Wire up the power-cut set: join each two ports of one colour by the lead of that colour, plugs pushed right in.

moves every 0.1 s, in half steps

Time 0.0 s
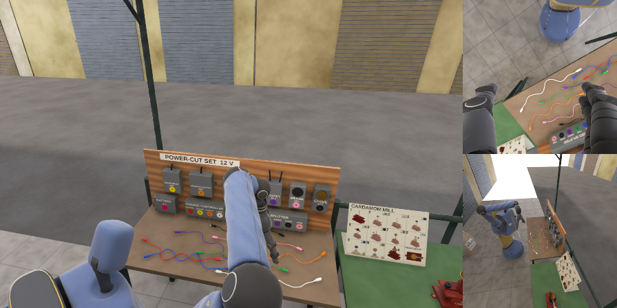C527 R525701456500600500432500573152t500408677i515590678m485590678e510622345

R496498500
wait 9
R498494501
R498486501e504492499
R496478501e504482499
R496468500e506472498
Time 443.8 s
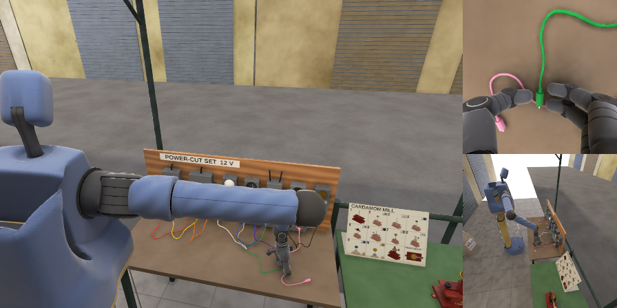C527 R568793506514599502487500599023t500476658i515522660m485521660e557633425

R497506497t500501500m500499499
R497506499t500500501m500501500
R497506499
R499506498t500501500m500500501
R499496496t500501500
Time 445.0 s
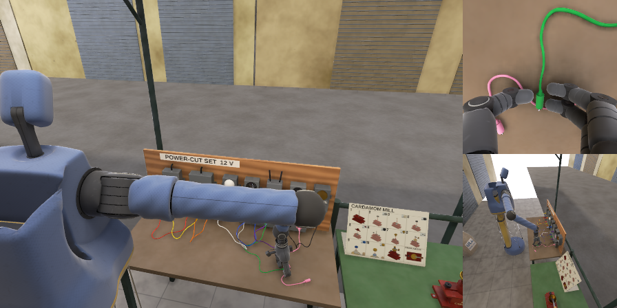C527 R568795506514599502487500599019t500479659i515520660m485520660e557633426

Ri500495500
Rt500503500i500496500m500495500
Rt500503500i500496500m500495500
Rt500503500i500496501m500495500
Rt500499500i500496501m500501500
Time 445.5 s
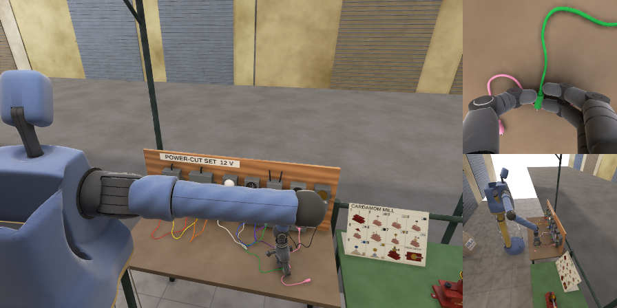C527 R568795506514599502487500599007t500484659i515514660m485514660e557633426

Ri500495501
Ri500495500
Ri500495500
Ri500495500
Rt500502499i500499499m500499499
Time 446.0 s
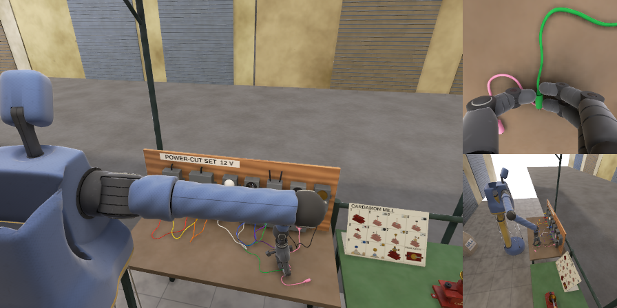C527 R568795506514599502487500599007t500482659i515507660m485515660e557633426

Rt500505498i500498499m500497499
Ri500498498
Rm500497499
Rt500505498m500496498
Ri500497498
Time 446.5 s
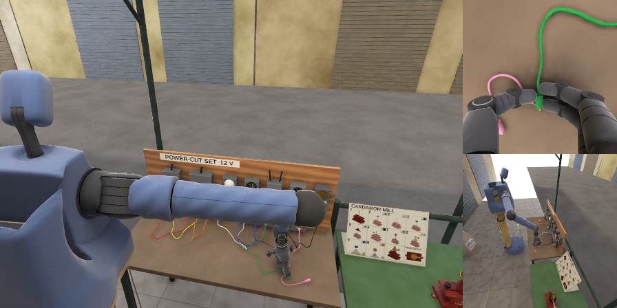C527 R568795506514599502487500599005t500483659i515508660m485515660e557633426

Ri500496498
Rt500505497m500496498
Rt500506497i500495498m500495498
hold
hold
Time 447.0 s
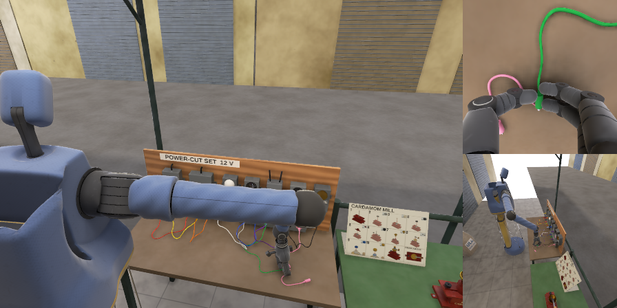C527 R568795506514599502487500599004t500484658i515508660m485514660e557633426

R494472496
R485446495499496498500
R453434491500486500500
R419436485500476500500t500507496i500494496m500494497
R400440486500470500500i500493496
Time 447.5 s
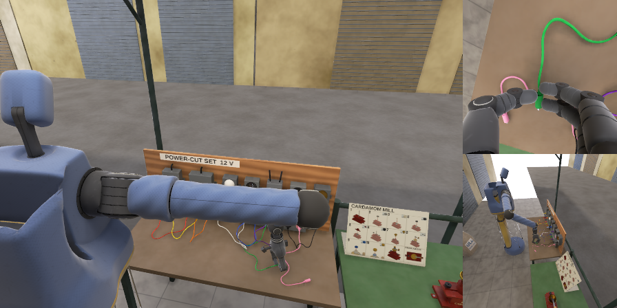C527 R559783505514599503477500597004t500484658i515508661m485514660e557627418

R393446491498466501500t500508496
R391454496498464501500m500493497
R390456501498464501500t500509496i500492496
R388458506499464503500
R389460512501464502500t500509495m500492496
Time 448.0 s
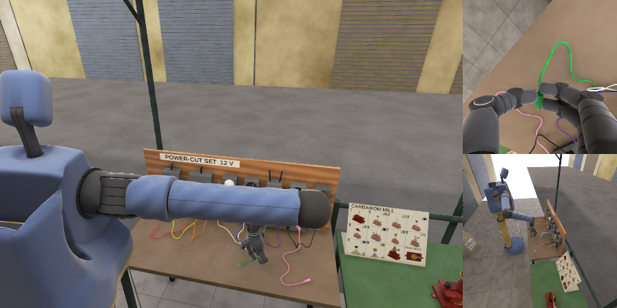C527 R530770504513599507447501585003t500485659i515508661m485514660e557625416

R388464517500464500500
R390466520498462501500
R391468528498462501500
R394468536498462501500
R402466550499462503500e497526574
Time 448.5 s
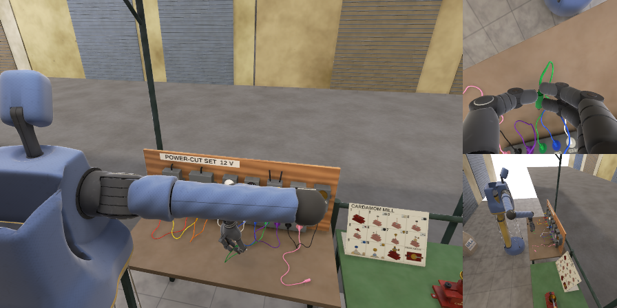C527 R501762511510599511421501561003t500485659i515508661m485514660e557632428

R409466562499464503500
R423464582500466500500t500508496m500493497
R446466597500470500500t500507496i500493496
R478470606500478500500m500494497
R500472608500484500500
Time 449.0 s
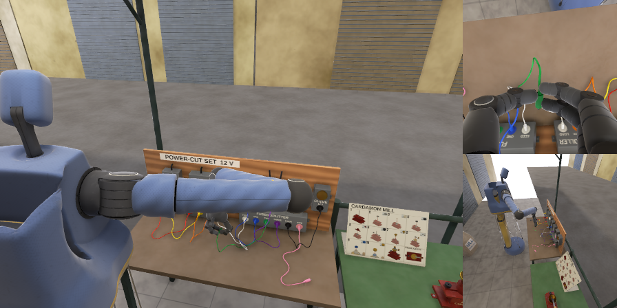C527 R485753535505599513407500536003t500485659i515508661m485514661e554639452

R515474608500488500500e488502561
R522476610500490500500e487500559
R524478604500492500500e487498555
R520480593
R514482574502498499500
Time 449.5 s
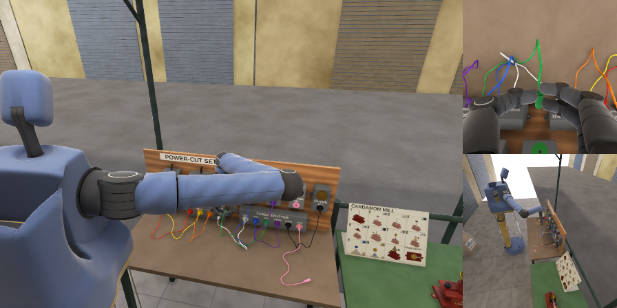C527 R491748563503599512404500528003t500485659i515508661m485514661e550639470

R510486556502498499500
R510488548
R510488546
R506488543e491490527
R507488538e492476529
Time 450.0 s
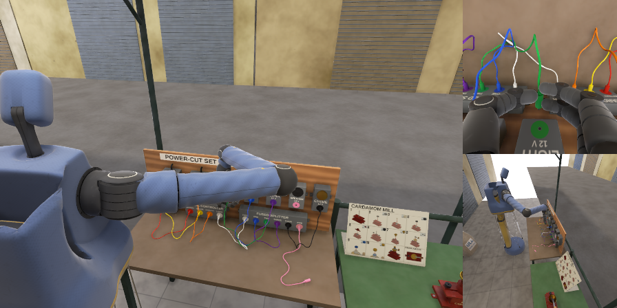C527 R494746576503599512404499527003t500485659i515508661m485514661e547639478

R503492523e496484517
R498496505502498499500e499498503
R499496496
hold
hold
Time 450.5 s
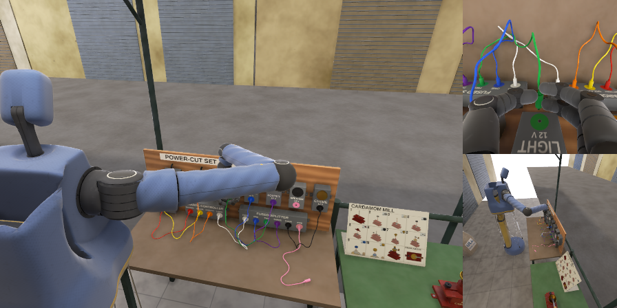C527 R495745580503599513404500526003t500485659i515508661m485514661e547637480

hold
hold
hold
R498496501
R499496503
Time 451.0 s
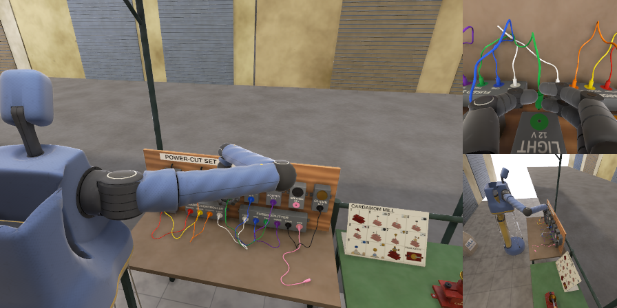C527 R495745581503599513404500526003t500485659i515508661m485514661e547637480

R499496507
R499498509
R499498509
R499496509501498497500
R497496510
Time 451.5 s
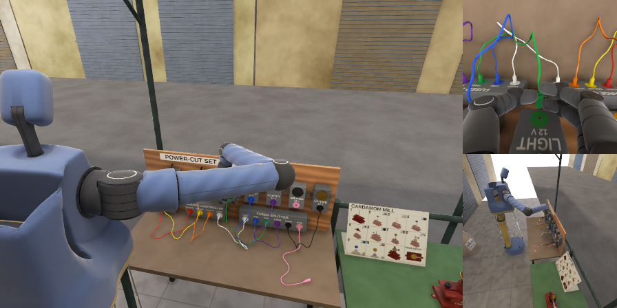C527 R495745583504599513403500526003t500485659i515508661m485514661e546637482

R497496510
R499496509
R499496509500498500500
R499498509
R499498509
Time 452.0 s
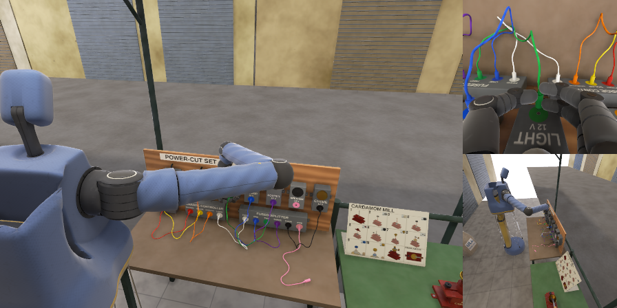C527 R496745586504599513403500525003t500485659i515508661m485514661e545637484

R499496509
R499496509
R501496508
R501496508
R500496511502500499500
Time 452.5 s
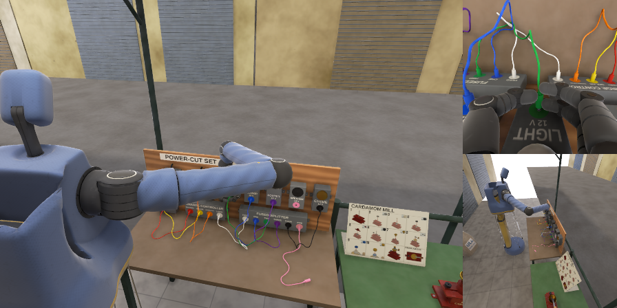C527 R496745589504599513403500524003t500485659i515508661m485514661e544637486

R496496495m500493497
R496498491500500500500
hold
R497496499
hold
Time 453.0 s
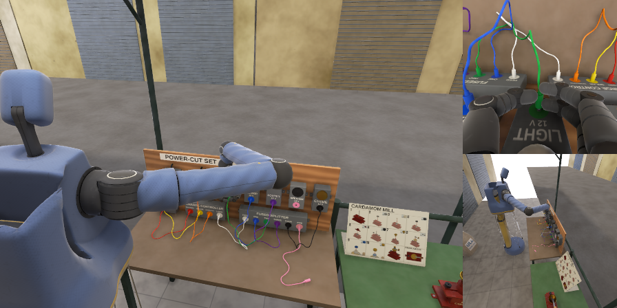C527 R496745589504599514403500524003t500485659i515508661m485514661e544638486

hold
Rt500510494i500491494m500491495
R497494497t500511494i500490494m500490495
R495492498502500499500
R495492498
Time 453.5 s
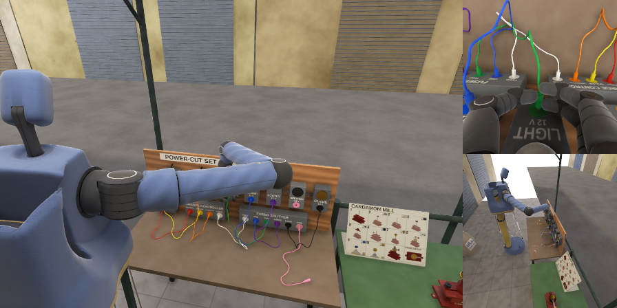C527 R496745588504599514403500524003t500485659i515507661m485514661e544637485

R497492499i500490494
R499494503501500502500
R499496507
R500496511t500513492i500489493m500489493
R501494514t500515491i500487493m500488493
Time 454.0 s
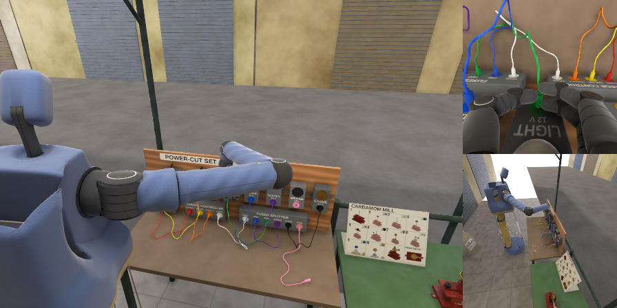C527 R496744590503599514403499525003t500485659i515507661m485513661e544637486

R501496513t500516490i500486492m500487493
R500496515
R500496515
R500496517
R502496521
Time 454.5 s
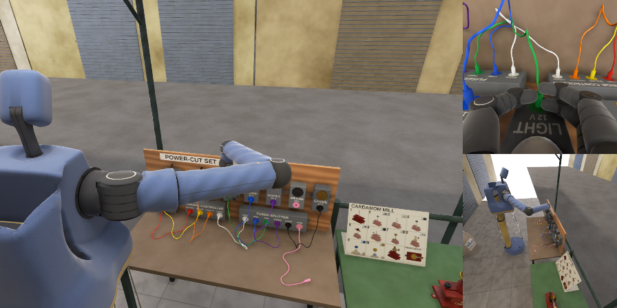C527 R496745591503599514403499524003t500485660i515506661m485513661e544638487

R497496499
hold
hold
hold
hold
hold
